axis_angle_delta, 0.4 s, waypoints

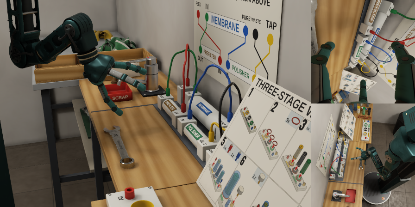R 300 -247 158, 73 -37 -58, 50 -29 81, 148, tips 0 -84 152, 73 42 153, -73 42 152. Base. Camera -184 -1300 538, 44 83 -34, 88 -48 -3

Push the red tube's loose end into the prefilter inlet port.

done
